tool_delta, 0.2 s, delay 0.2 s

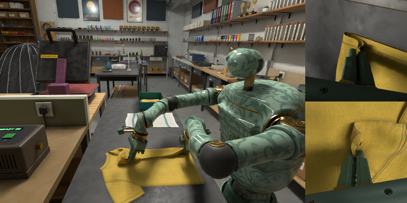R -93 518 686, -31 95 -3, -35 -9 93, 4. L 180 516 770, -2 88 48, 4 48 -88, 3. Base. Camera 1349, 1 32 95, 100 -2 0

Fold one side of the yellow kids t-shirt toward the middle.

R500495505499501499498 L500502501503500500499 B500500500
